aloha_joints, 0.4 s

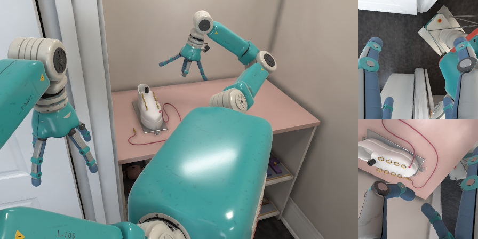R joints 144 128 -102 124 -66 105 96, 287 -458 269, 26 11 -96, -41 91 0, 18, tips 0 -16 111, 93 0 112, 0 16 111, -95 0 110. L joints 149 73 -94 116 -36 96 -19, 282 190 353, -1 0 -100, 0 -100 0, 126, tips 0 73 123, 73 0 123, 0 -73 123, -73 0 123. Torso joints 320. Base. Camera -94 505 761, 31 -76 -57, -91 -40 5
[2.608, 1.279, -1.649, 2.016, -0.629, 1.671, -0.335, 1.00, 0.000, 0.073, 0.123, 0.073, 0.000, 0.123, 0.000, -0.073, 0.123, -0.073, 0.000, 0.123, 2.522, 2.231, -1.778, 2.173, -1.149, 1.828, 1.668, 0.14, 0.000, -0.016, 0.111, 0.093, 0.000, 0.112, 0.000, 0.016, 0.111, -0.095, 0.000, 0.110, 0.320, 0.000, 0.000, 0.000]

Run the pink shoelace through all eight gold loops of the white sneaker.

[2.608, 1.278, -1.649, 2.015, -0.629, 1.671, -0.335, 1.00, 0.000, 0.073, 0.123, 0.073, 0.000, 0.123, 0.000, -0.073, 0.123, -0.073, 0.000, 0.123, 2.518, 2.226, -1.784, 2.167, -1.149, 1.821, 1.657, 0.14, 0.000, -0.016, 0.111, 0.097, 0.000, 0.108, 0.000, 0.016, 0.111, -0.097, 0.000, 0.108, 0.320, 0.009, -0.001, 0.012]
